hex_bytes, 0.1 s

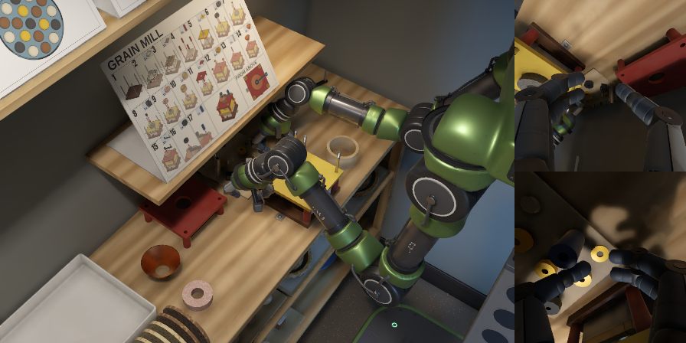R 67 1400 1290, 0 100 0, 97 0 24, 20, tips 0 -19 129, 12 18 131, -12 18 131. L -6 1236 998, -5 93 36, -99 0 -14, 38, tips 0 28 146, 12 -27 146, -12 -27 147. Base. Camera 1427, 1 76 65, 100 -1 0

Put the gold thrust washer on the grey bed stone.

800802838800800800D73800800800800800800800800800800800800800800800B25800800800800800800800800800800800800
